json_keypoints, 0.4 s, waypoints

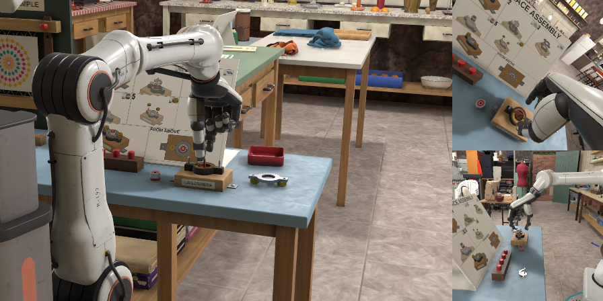R 566 103 889, 0 -1 -100, 96 29 0, 31, tips 21 30 176, 22 103 178, 9 62 104, -14 57 92, -30 56 83. Base. Camera -699 -725 1334, 82 50 -29, 53 -85 3
{"arm": {"points": [566.1, 103.6, 1008.5, 541.4, 95.6, 888.6, 590.6, 110.4, 888.5], "thumb": [21.4, 29.7, 176.3], "index": [21.7, 102.8, 177.5], "middle": [9.0, 62.0, 104.0], "ring": [-13.8, 57.2, 92.4], "little": [-30.3, 55.7, 83.4]}, "base": [0.0, 0.0, 0.000]}

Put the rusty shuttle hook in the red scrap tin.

{"arm": {"points": [564.9, 103.1, 990.2, 538.2, 94.6, 870.2, 591.4, 110.5, 870.1], "thumb": [21.4, 26.8, 176.3], "index": [21.7, 105.8, 177.5], "middle": [9.0, 62.0, 106.0], "ring": [-13.8, 57.3, 93.4], "little": [-30.3, 55.7, 84.4]}, "base": [-0.1, 0.0, 0.000]}
